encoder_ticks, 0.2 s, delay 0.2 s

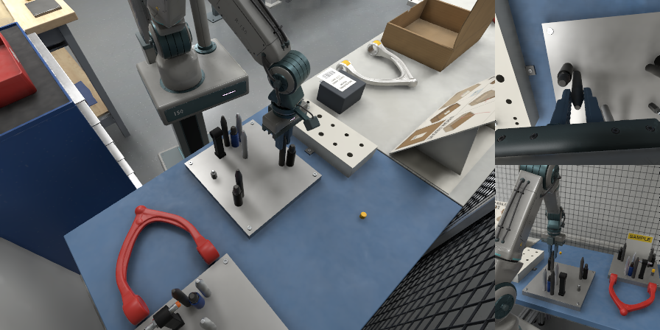R joints 2 29 22 105 -13 49 14, 535 129 127, 0 1 -100, 21 -98 -1, 18. Torso joints 507. Camera 934 -162 711, -53 24 -81, 47 88 -4
2069,2376,2295,3241,1899,2603,2205,18,507

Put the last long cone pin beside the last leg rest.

2068,2378,2294,3242,1898,2601,2206,33,507
